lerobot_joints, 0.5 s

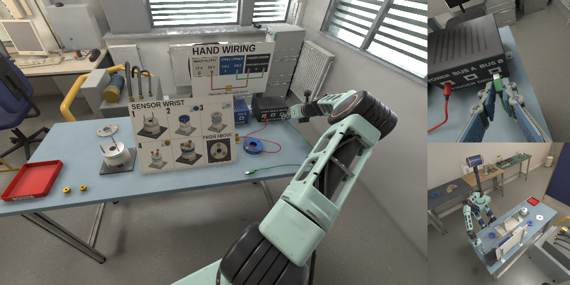R joints 70 66 28 62 17 26 116, 578 -579 60, 67 -16 -72, -25 -97 -1, 15. Torso joints 377. Base. Camera -6 102 666, 65 -28 -70, -40 -92 0
{"j1.pos": 69.7, "j2.pos": 66.2, "j3.pos": 27.8, "j4.pos": 61.8, "j5.pos": 17.3, "j6.pos": 25.5, "j7.pos": 116.3, "grip.pos": 11, "t1.pos": 377.1, "forward.pos": 0.0, "left.pos": 0.0, "turn_left.pos": 0.0}

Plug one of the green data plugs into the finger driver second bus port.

{"j1.pos": 67.6, "j2.pos": 67.3, "j3.pos": 26.5, "j4.pos": 58.7, "j5.pos": 17.3, "j6.pos": 26.7, "j7.pos": 117.6, "grip.pos": 0, "t1.pos": 377.1, "forward.pos": 0.0, "left.pos": -0.1, "turn_left.pos": 0.0}
